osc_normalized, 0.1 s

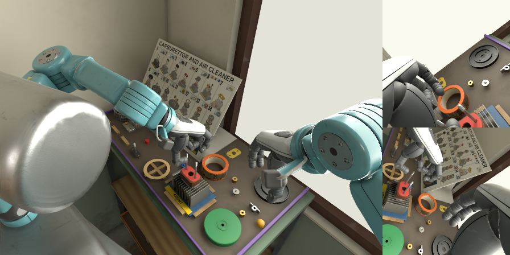R 404 -243 265, 0 0 -100, 75 66 0, 64, tips 15 7 125, 21 86 126, 4 86 126. L 453 -66 169, -2 -15 -99, -94 33 -3, 25, tips 16 -19 106, 17 -74 107, 6 -43 74. Base. Camera 86 -267 620, 66 38 -64, 53 -85 4

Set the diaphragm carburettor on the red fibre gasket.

[0.000, 0.000, 0.000, 0.000, 0.000, 0.000, -0.34, 0.000, 0.000, 0.000, 0.000, 0.000, 0.000, 0.000, 0.000, 0.000, 0.001, 0.000, 0.003, 0.000, 0.000, 0.000, 0.48, 0.000, 0.000, 0.000, 0.000, 0.000, 0.000, 0.000, 0.000, 0.000, 0.000, 0.000, 0.000]
